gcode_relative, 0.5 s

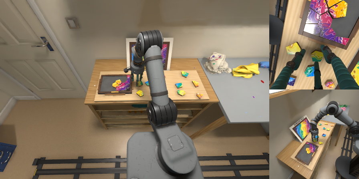R 606 132 88, 1 2 -100, 49 87 2, 58. Base. Camera 12 167 813, 58 -2 -82, -3 -100 0

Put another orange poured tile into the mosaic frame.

G91 G1 X1.1 Y-136.4 Z0.0 A-0.5 B0.3 C-19.7 S57.9
